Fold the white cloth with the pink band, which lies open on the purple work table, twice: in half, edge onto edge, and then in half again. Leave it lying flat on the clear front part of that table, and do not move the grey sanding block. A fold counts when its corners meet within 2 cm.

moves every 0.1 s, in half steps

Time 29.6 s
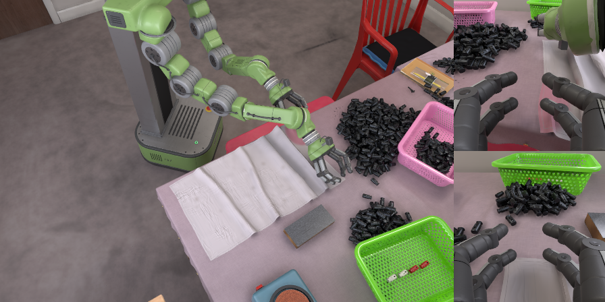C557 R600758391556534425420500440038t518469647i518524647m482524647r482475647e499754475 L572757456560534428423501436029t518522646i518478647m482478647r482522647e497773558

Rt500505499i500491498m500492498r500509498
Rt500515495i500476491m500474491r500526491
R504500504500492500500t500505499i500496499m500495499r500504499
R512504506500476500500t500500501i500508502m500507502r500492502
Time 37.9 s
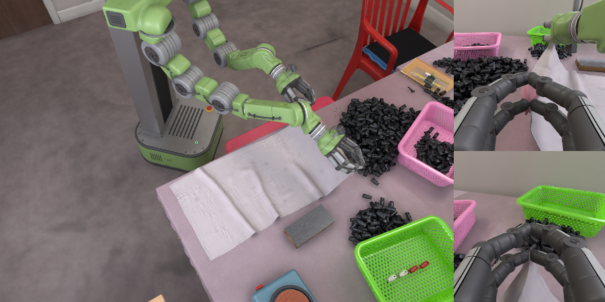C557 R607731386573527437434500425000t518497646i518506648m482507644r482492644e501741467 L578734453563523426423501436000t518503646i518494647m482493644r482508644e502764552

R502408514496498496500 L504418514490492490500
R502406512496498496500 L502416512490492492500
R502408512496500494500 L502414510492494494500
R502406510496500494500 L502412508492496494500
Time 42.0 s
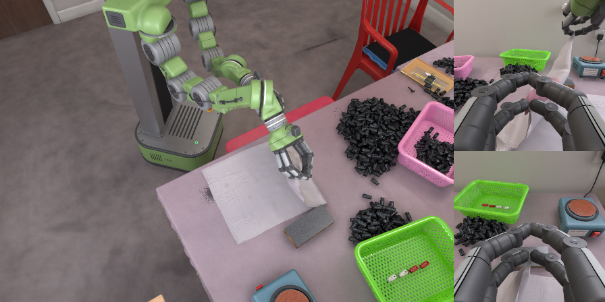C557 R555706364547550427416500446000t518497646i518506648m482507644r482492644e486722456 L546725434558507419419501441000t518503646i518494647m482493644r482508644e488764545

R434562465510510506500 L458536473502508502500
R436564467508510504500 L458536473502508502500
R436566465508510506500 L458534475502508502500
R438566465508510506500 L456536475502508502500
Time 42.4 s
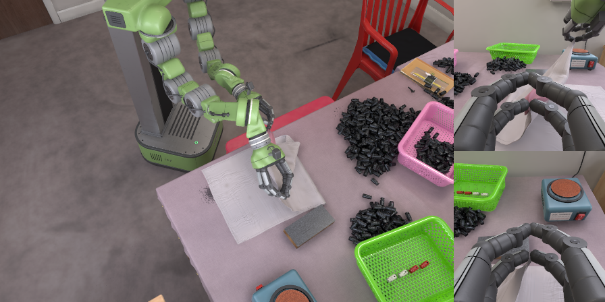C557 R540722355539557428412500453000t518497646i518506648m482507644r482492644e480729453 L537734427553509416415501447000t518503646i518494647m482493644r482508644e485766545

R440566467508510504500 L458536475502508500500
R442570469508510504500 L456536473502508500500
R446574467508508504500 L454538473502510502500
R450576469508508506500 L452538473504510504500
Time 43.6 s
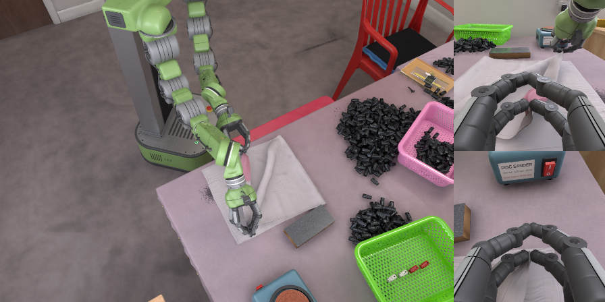C557 R519755342526568432407499463000t518497646i518506648m482507644r482492644e470741449 L517752415542517411409501458000t518503646i518494647m482493644r482508644e478767543

hold
R498498500 L500498502
R500498500 L500498502
hold
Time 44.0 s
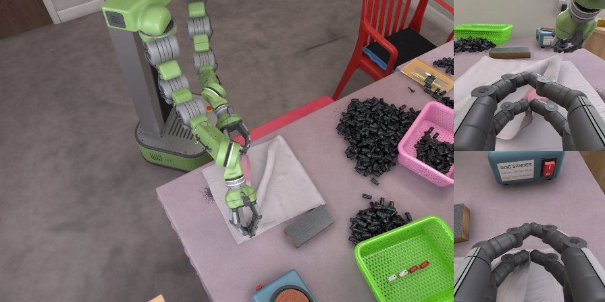C557 R519755341526568432407499463000t518497646i518506648m482507644r482492644e470741449 L517752415542517411409501458000t518503646i518494647m482493644r482508644e478767543

hold
hold
R498508500 L496500498
R498520496 L494504494
R498528494500502500500 L490506492500502500500
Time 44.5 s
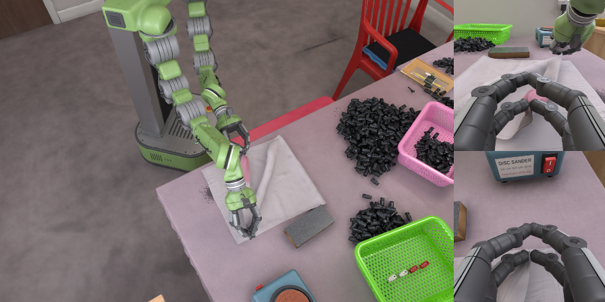C557 R519757341526568432407499463000t518497646i518506648m482507644r482492644e470742448 L516752414542517411409501458000t518503646i518494647m482493644r482508644e478767542

R498526494 L490506492
R500524496 L492506492500502500500
R500522496t500532476i500453459m500461471r500540470 L492506494
R498512498t500523484i500463472m500470481r500531480
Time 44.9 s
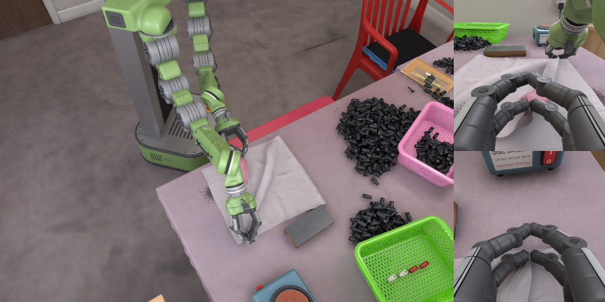C557 R519764339526568431407499464000t518497646i518506648m482507644r482493644e470744448 L514754412541517410409501459000t518503646i518494647m482493644r482508644e477766541

R498504500t500505495i500487491m500489496r500511495 L496500500
Rt500490500i500506498m500505502r500495502
Rt500490501i500509500m500507503r500493503
Rt500492501m500509503r500492502
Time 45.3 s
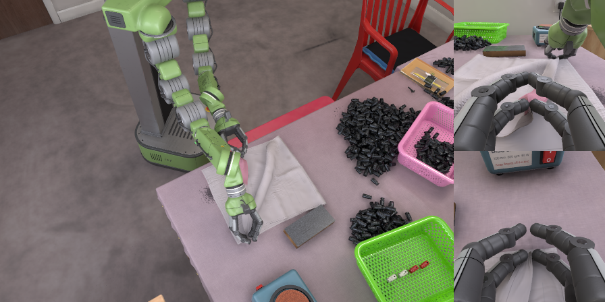C557 R519764339526568431407499464007t518488646i518511646m482512646r482489646e470744448 L514754412541517410409501459000t518503646i518494647m482493644r482508644e477766541

Rm500506502r500492502
Rm500502500
Rt500498500i500503500m500501499r500493501
Rt500494500i500506500m500504499r500489501
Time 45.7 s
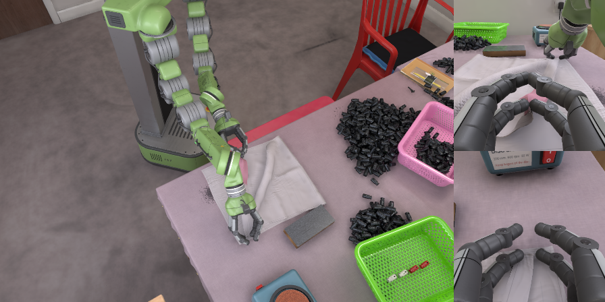C557 R519764339526568431407499464015t518485647i518515647m482516646r482484646e470744448 L514754412541517410409501459000t518503646i518494647m482493644r482508644e477766541

Rt500495500r500489501
Rr500490501
R498498502
R498490500
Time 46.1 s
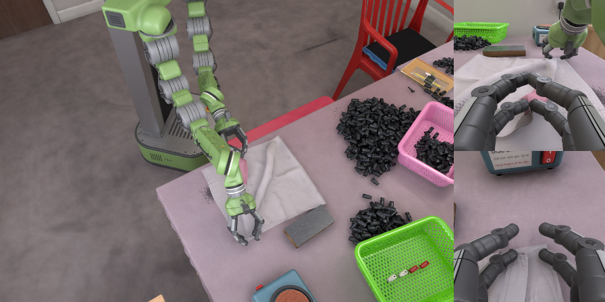C557 R519764339526568431407499464023t518480647i518520647m482519646r482476647e470744448 L514754412541517410409501459000t518503646i518494647m482493644r482508644e477766541

R496480500r500497500
R494468498r500501500
R484462496t500497500i500503499m500503500
R458460489498506498500i500503500r500503500 L488498500500502500500
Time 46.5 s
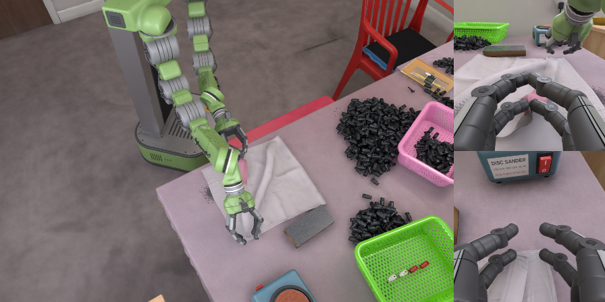C557 R517758338526568431407499465026t518479647i518521646m482521646r482475647e470742447 L514754412541517410409501459000t518503646i518494647m482493644r482508644e477766541

R428462483498512498500 L478498496502504500500
R412464479496516498500 L472498494502504500500
R410466477496516500500 L472496494502504500500
R410466477496516500500m500501500 L474498496502504502500
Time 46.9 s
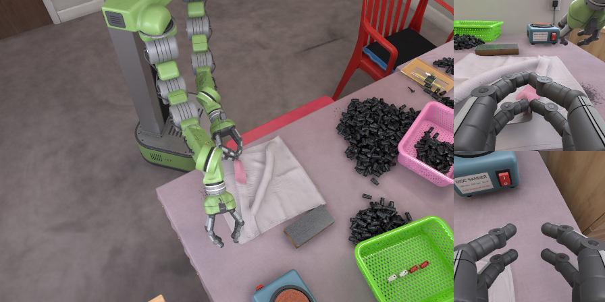C557 R501752334520566428404500473029t518477647i518522647m482522646r482477647e464741446 L509754411538518409408501461000t518503646i518494647m482493644r482508644e476766541

R410464477496514500500 L476498496502504502500
R410464479496514498500 L474500496502504500500
R410464481496516498500e468482490 L472500494502504500500e496498496
R410466487496516500500 L472502494502504500500e492498492
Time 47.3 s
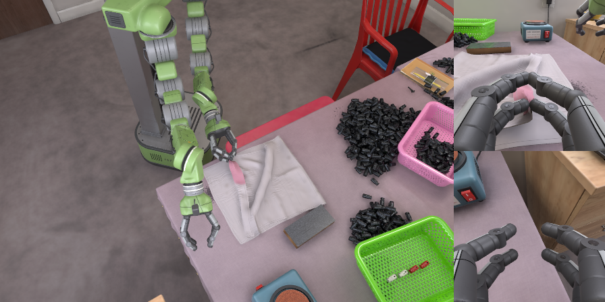C557 R483745329513564424401500484029t518477647i518522647m482523646r482477647e457738444 L504755409536520409407501464000t518503646i518494647m482493644r482508644e474765540

R410464491494516500500 L470504494502504502500e492498496
R408464495492516500500 L470508496502506502500e492498496
R406462497492516500500 L468508496502506500500e492498496
R408462497492514500500 L468510494502506500500e490498498
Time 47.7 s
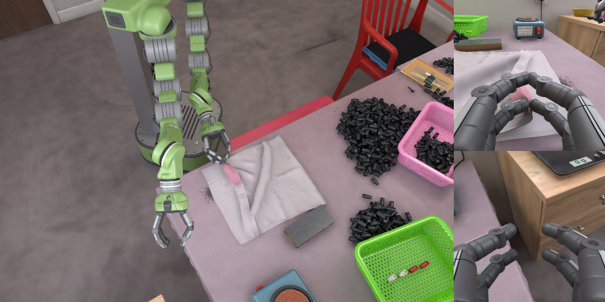C557 R461737327503560420400500496029t518477647i518522647m482523646r482477647e451738444 L497757408532522408405501468000t518503646i518494647m482493644r482508644e472765539

R408462497492514500500 L468510494502504500500e490496494
R408466499492514500500 L470512494502504502500e490496496
R414466499494514500500 L470512496502504502500e492498496
R446476501496510500500 L480506498502504500500e494498498
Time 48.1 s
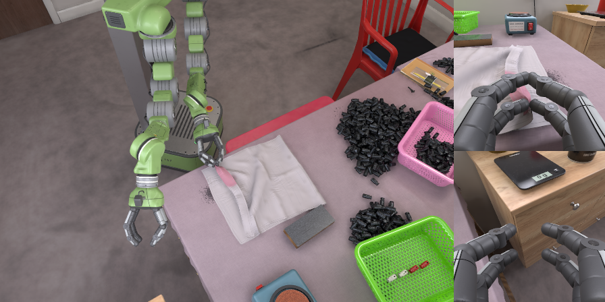C557 R445731327497556418400500504029t518477647i518522647m482523646r482477647e444736444 L492759406529524407405501470000t518503646i518494647m482493644r482508644e470765539

Le498498498
R498496502
R500498502
hold
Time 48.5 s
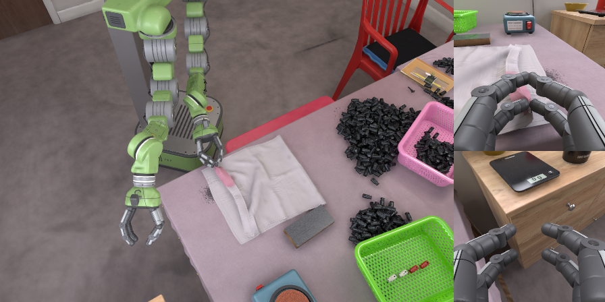C557 R442730326495556417400500506029t518477647i518522647m482523646r482477647e443736444 L491760406529524407404501471000t518503646i518494647m482493644r482508644e470765539

hold
R500496504
hold
hold
hold
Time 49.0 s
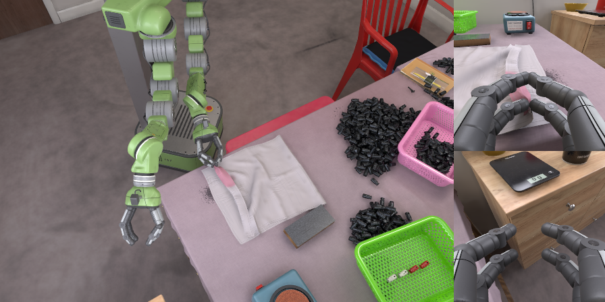C557 R442730327495556417400500506029t518477647i518522647m482523646r482477647e443736444 L491759406529524407404501471000t518503646i518494647m482493644r482508644e470765539

L496504500
L492512496
L490518494
L492516496t500467476i500546461m500539470
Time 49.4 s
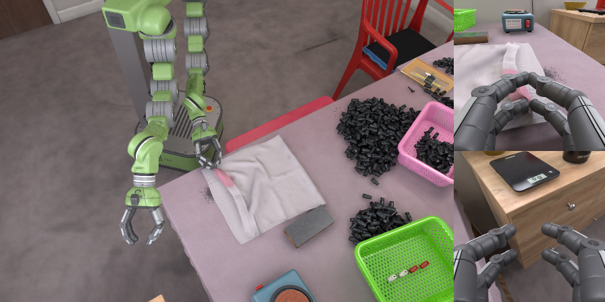C557 R442730327495556417400500506029t518477647i518522647m482523646r482477647e443736444 L490762405529524407404501471000t518503646i518494647m482493644r482508644e470765538

L494510498t500476483i500536473m500531480r500469480
Lt500495495i500513491m500511495r500489495
L498498502t500509500i500494499m500495502r500505502
Lt500510500i500491500m500492502r500507502
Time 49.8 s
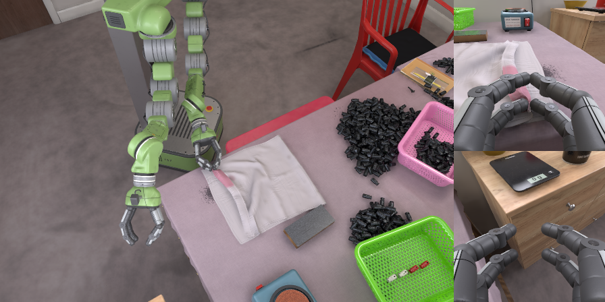C557 R442730327495556417400500506029t518477647i518522647m482523646r482477647e443736444 L489763405529524407404501471000t518508646i518493646m482491645r482509645e469765538

Lt500508501m500492502r500508503
Lr500505502
Lm500499500r500501500
Lt500503500i500497500m500498500r500502500
Lt500506500i500494500m500495500r500505500
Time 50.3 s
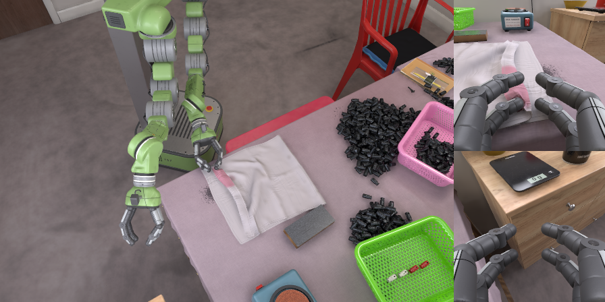C557 R442730327495556417400500506029t518477647i518522647m482523646r482477647e443736444 L489763405529524407404501471013t518515647i518485647m482485646r482515647e469765538

hold
hold
hold
L500486504
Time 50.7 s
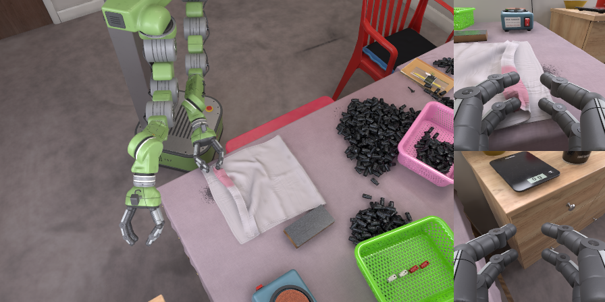C557 R442730327495556417400500506029t518477647i518522647m482523646r482477647e443736444 L489763405529524407404501471024t518520647i518480647m482480646r482520647e469765538

L500474504
L502462504
L504462504
L502472504
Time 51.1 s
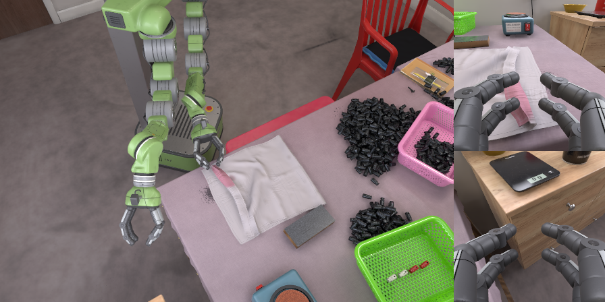C557 R442730327495556417400500506029t518477647i518522647m482523646r482477647e443736444 L490758405529524407404501471024t518520647i518480647m482480646r482520647e470763538

L500488504
hold
hold
L532500500
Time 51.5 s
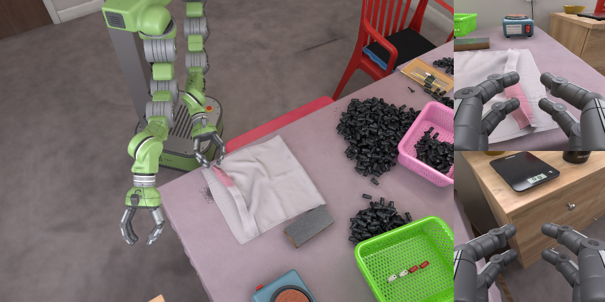C557 R442730327495556417400500506029t518477647i518522647m482523646r482477647e443736444 L490756405529524407404501471024t518520647i518480647m482480646r482520647e470763537

L564500497500502500500
L580502497500504500500
L576502497
L562510497500502500500
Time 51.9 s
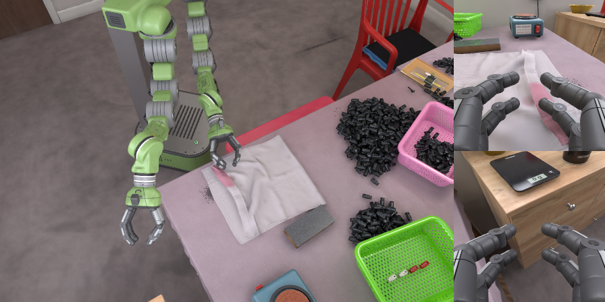C557 R443730327495556417400500506029t518477647i518522647m482523646r482477647e443736444 L506757404527524407404501473024t518520647i518480647m482480646r482520647e477761536

L546514497
L530524498
L516526496
L496520494
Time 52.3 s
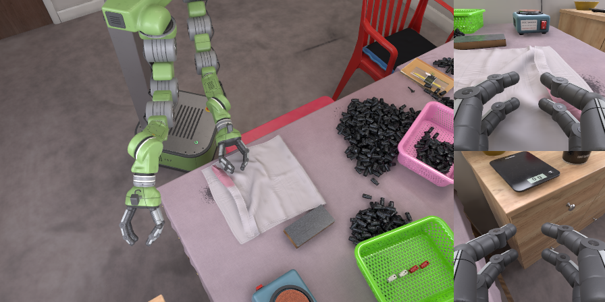C557 R442730327495556417400500506029t518477647i518522647m482523646r482477647e443736444 L512762402526524407404501473024t518520647i518480647m482480646r482520647e481760536

L478508490
L464506488
L460500489
L460498489
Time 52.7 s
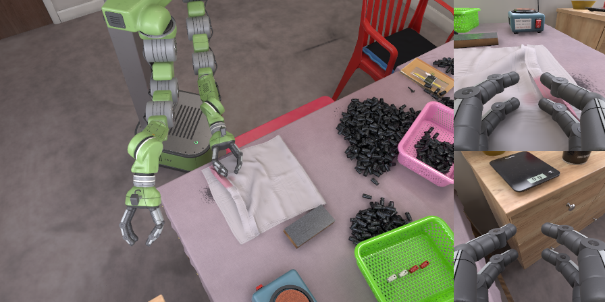C557 R442730327495556417400500506029t518477647i518522647m482523646r482477647e443736444 L505763400527524407404501473024t518520647i518480647m482480646r482520647e478759534

L460498489
L460498489
L460496489
L460498489
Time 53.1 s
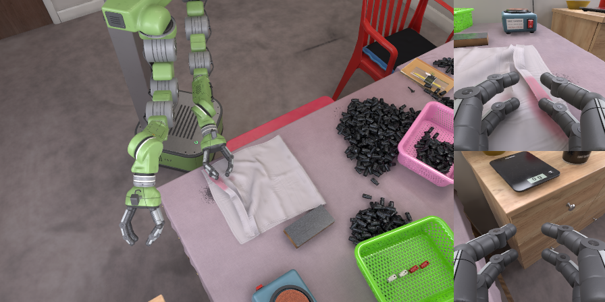C557 R442730327495556417400500506029t518477647i518522647m482523646r482477647e443736444 L497763397527524407404501473024t518520647i518480647m482480646r482520647e474757532

L462498491
L466488492
L474480496
L488466502
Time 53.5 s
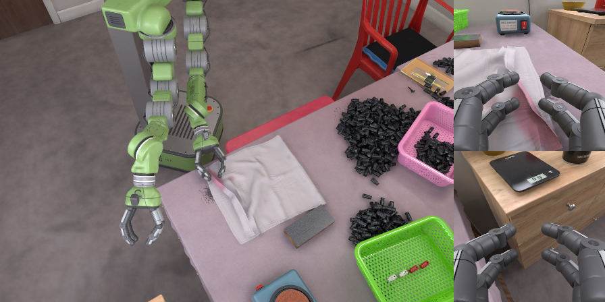C557 R442730327495556417400500506029t518477647i518522647m482523646r482477647e443736444 L491761395526524407404501473024t518520647i518480647m482480646r482520647e471755530

L498462508
L504472510
hold
hold
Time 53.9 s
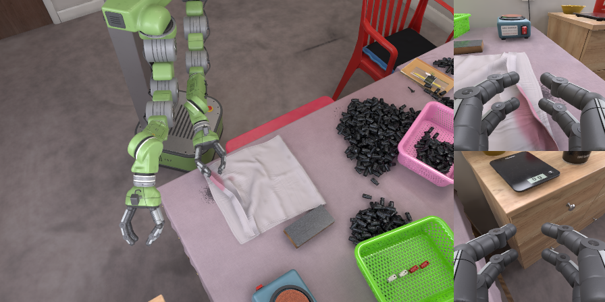C557 R442730327495556417400500506029t518477647i518522647m482523646r482477647e443736444 L491756396526524407404501473024t518520647i518480647m482480646r482520647e471755531

hold
L498498502
R506498506500502500500t500497500i500503500m500502500r500498500 L504496506t500503500i500497500m500497500r500503500
R542502517504508500500t500491500i500509500m500508500r500492500 L536486518498496500500
R582508531508514498500t500488500i500512500m500511500r500488500 L574478531498490500500
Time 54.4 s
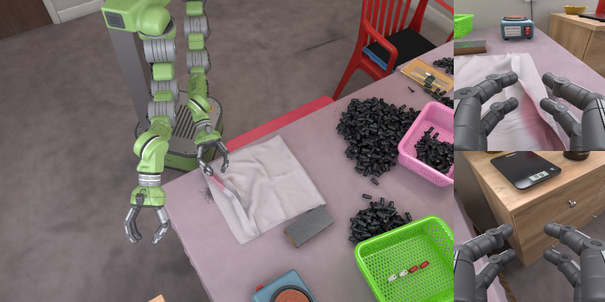C557 R448731328492558419400500510040t518472647i518528647m482528646r482473647e445736444 L496755398528524407404501471029t518523647i518478647m482478647r482522647e472755531

R607512541512518498500 L599476537500488500500
R609512541512518498500 L602482535500488500500
R605512539512518498500 L602488527500488500500
R603516539512518498500m500501500 L602498521500486500500
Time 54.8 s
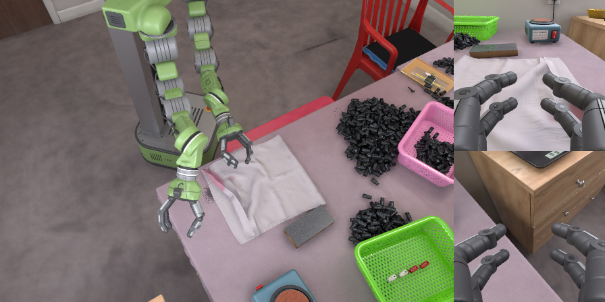C557 R470734336483564425403500522054t518465647i518535647m482534646r482465647e459734446 L518752404536524410407501463030t518523647i518477647m482477647r482523647e480757534

R601518543512520498500 L606498517500486500500
R597520545510520498500 L606502517500486500500
R595524545508520498500 L606500519500488500500
R593526547506518498500 L604504519500488498500
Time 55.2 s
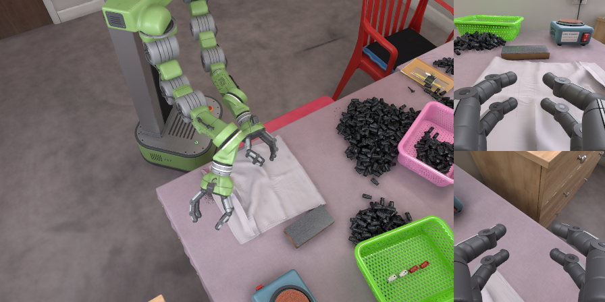C557 R490739345474569433407500536054t518465647i518535647m482534646r482465647e472730448 L540753406544524414411501455030t518523647i518477647m482477647r482523647e488753533

R591526547506518496500 L604500519498486498500
R591526547506520496500 L596502517500488500500
R591526547506520496500 L560498513500492500500
R589528547506518498500 L522498508
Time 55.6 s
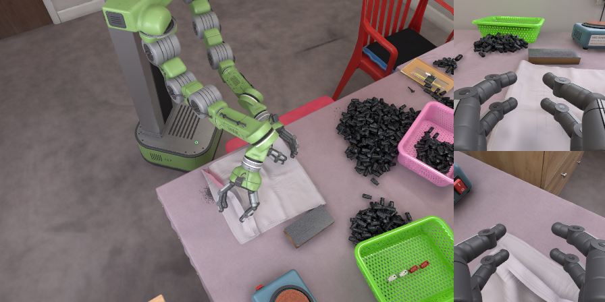C557 R509745354467572439413500549054t518465647i518535647m482534646r482465647e484726450 L556754409550524417414501449030t518523647i518477647m482477647r482523647e496748532

R577532541506514498500
R564538533504510498500e546496499 Le500494498
R552544527e524504498 Le502500496
R542548521e526518506 L498498502e502500496
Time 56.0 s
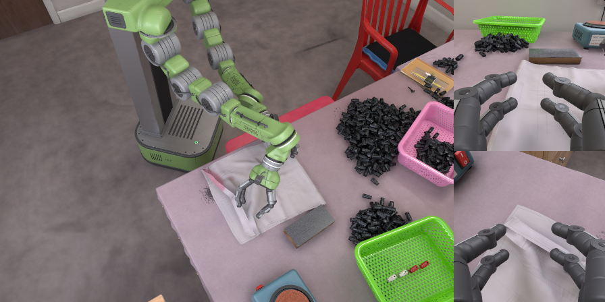C557 R522754360464574443416500554054t518465647i518535647m482534646r482465647e493724451 L556754409550524417414501449030t518523647i518477647m482477647r482523647e496748532

R528544516
R516536510
R504534506
R496530502
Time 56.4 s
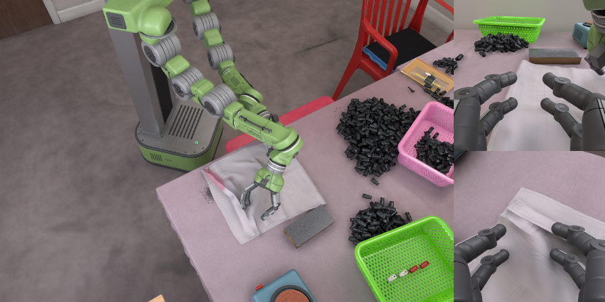C557 R526761362464574443416500554054t518465647i518535647m482534646r482465647e495728452 L556754409550524417414501449030t518523647i518477647m482477647r482523647e496748532

R480518494
R466504486
R458498483
R458498483
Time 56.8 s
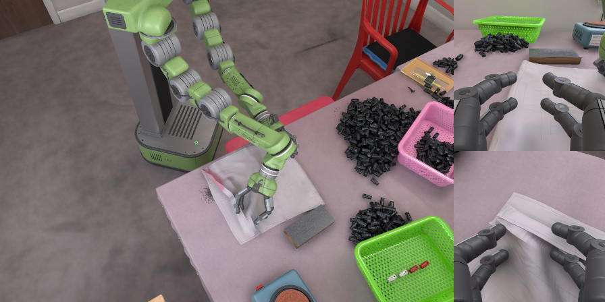C557 R519764358464574443416500554054t518465647i518535647m482534646r482464647e492732451 L556754409550524417414501449030t518523647i518477647m482477647r482523647e496748532

R458498483
R458498483
R456498483r500501499
R458498483
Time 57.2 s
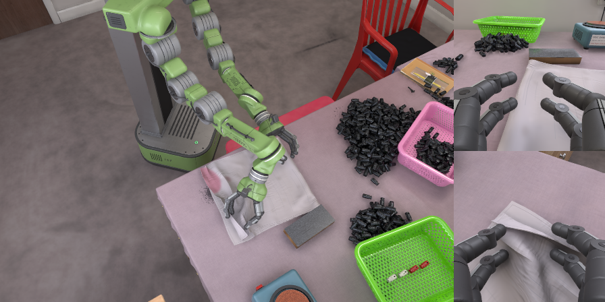C557 R511764354464574443416500553054t518465647i518535647m482534646r482465646e487735450 L556754409550524417414501449030t518523647i518477647m482477647r482523647e496748532

R458498483
R458498483500502500500
R458496483
R460494485m500501500r500500501
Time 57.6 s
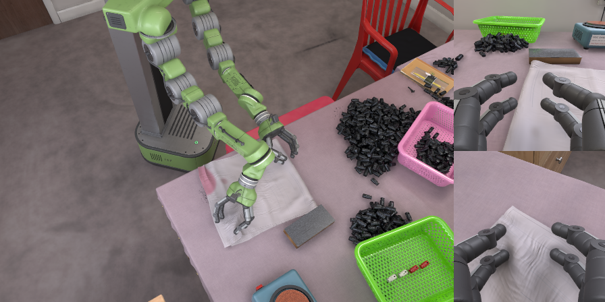C557 R504764351464574444416500554054t518465647i518535647m482534646r482465646e483736448 L556754409550524417414501449030t518523647i518477647m482477647r482523647e496748532

R464484490
R470470498t500503500i500497500m500498500r500502500
R478462508500502500500t500508500i500491500m500491500r500508500
R486464520502508498500t500509500i500492500m500492500r500509500
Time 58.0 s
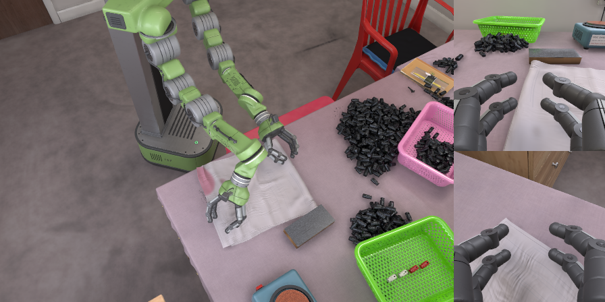C557 R497759350463574444416500555044t518470647i518530647m482530646r482469647e480735447 L556754409550524417414501449030t518523647i518477647m482477647r482523647e496749532

R492474536504520496500t500509498i500486497m500486497r500514497
R497484548506530496500t500501500i500498500m500499500r500501500
R499492556506536494500t500503500i500498500m500497500r500503500
R499494558506538494500t500512497i500483495m500484496r500517496
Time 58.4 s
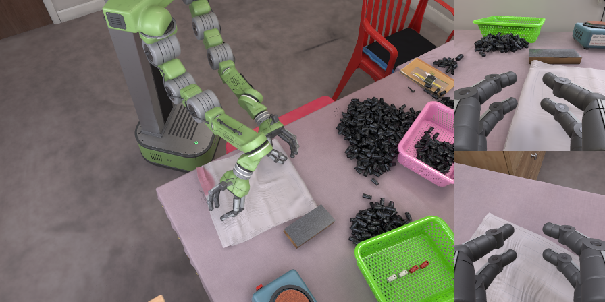C557 R496756360456578455430501571032t518476646i518524646m482524646r482476646e482731449 L556754409550524417414501448030t518523647i518477647m482477647r482523647e496748532

R499494560506538494500t500501501i500499501m500499501r500501501
R499494556508534494500t500506499i500491498m500492498r500509498
R499496538506522496500t500495502i500508502m500507502r500492502
Ri500506501
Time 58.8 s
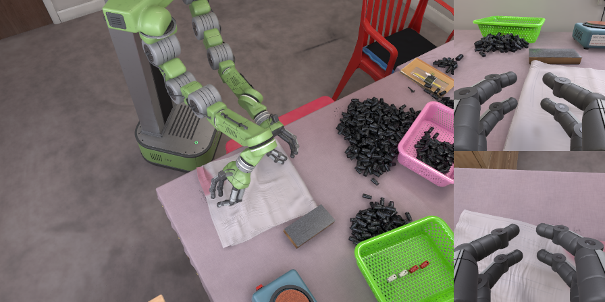C557 R496756369451581467444500583022t518480646i518518645m482519645r482482645e483726450 L556754409550524417414501449030t518523647i518477647m482477647r482523647e496748532

Rm500506502
hold
R502498504500498500500t500503500i500498500m500498500r500502500 L500498506
R518494504496486502500t500505500i500496500m500495500r500504500 L512496520500498500500
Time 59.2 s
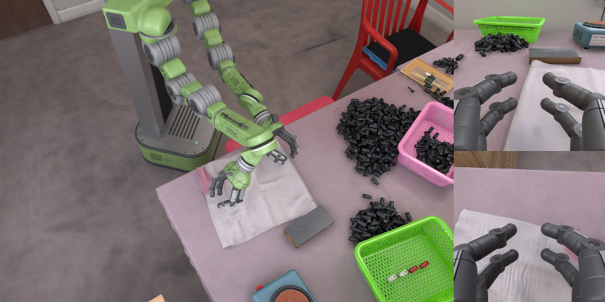C557 R497755369451581467444500583027t518479647i518521646m482522646r482478646e483726450 L557754409550524417414501448030t518523647i518477647m482477647r482523647e496749532

R536490502494472504500t500505500 L525496538500494500500
R548486501492464504500t500505500i500496500m500496500r500504500 L531498546500492500500
R548486499492464504500t500505500i500496500m500495500r500504500 L531498548500492500500
R548488499492464504500t500505500i500496500m500495500r500504500 L533498546498494500500
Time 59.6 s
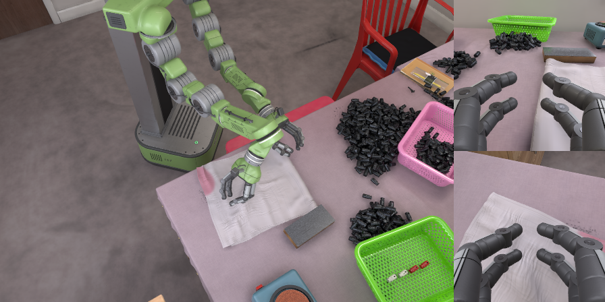C557 R507753368459577452425502567015t518485647i518517646m482516646r482483646e485730454 L563753418554524420417501444030t518523647i518477647m482477647r482523647e497754537

R546486499492462504500t500505500i500496500m500495500r500504500 L533496546498494500500
R548486501492462504500t500505500i500496500m500495500r500504500 L533498546500492500500
R546486499490464504500t500505500i500496500m500495500r500504500 L531496544500492498500
R548488499490464504500t500505500i500496500m500495500r500504500 L518498528
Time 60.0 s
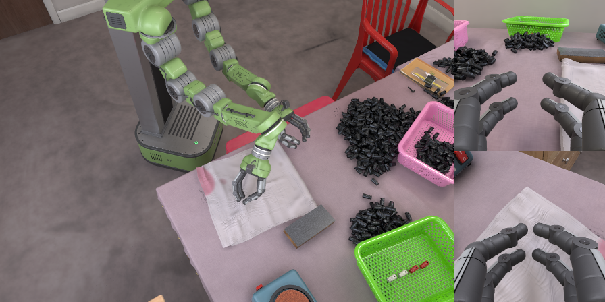C557 R517751367471573438410502545004t518492647i518512646m482510647r482488646e487734458 L570754426558523422420501440030t518523647i518477647m482477647r482523647e499758541

R546488499492462504500t500505500i500496500m500495500r500504500 L506498512
R546488501492462504500i500496500m500495500r500504500
R546490503492462504500i500496500r500504500
R548494505492464504500i500495500r500504500
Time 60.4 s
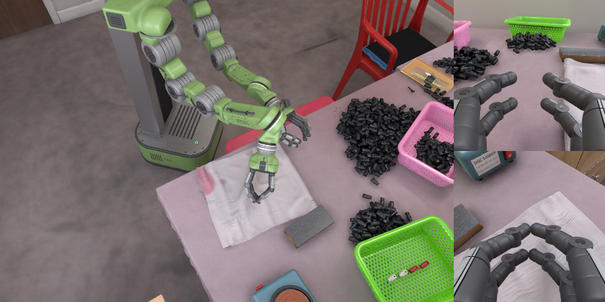C557 R528749367486568428402500519000t518495647i518509647m482506647r482491647e487738461 L570753427558523422420501440030t518523647i518477647m482477647r482523647e499759542

R550496507490464502500i500495500r500505500
R552504513490462500500t500509496i500488495m500487494r500512495
R552510517490462498500t500505498i500494497m500493497r500505497
R554512521490464496500i500496498r500504498
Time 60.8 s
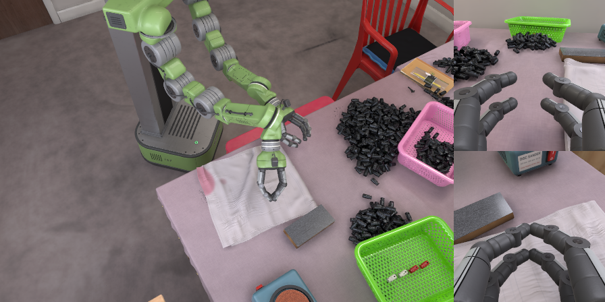C557 R538750368503564423400500496000t518495647i518507647m482505647r482493647e486744464 L570753427558523422420501440030t518523647i518477647m482477647r482523647e499759542

R554516521490464496500i500495498r500504498
R554518523490462496500t500504498
R554518523490462496500
R554518523490464496500i500495498
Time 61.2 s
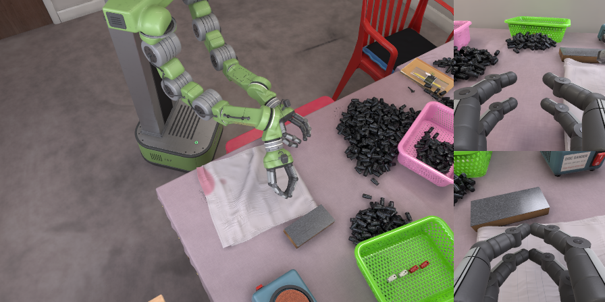C557 R552754373527558423406501467000t518495647i518508647m482505647r482492647e484752468 L570753427558523422420501440030t518523647i518477647m482477647r482523647e499759542

R552518521490464498500t500503498
R546522519492468498500m500495498r500504498
R536524516494476496500
R522530512496486498500i500496498
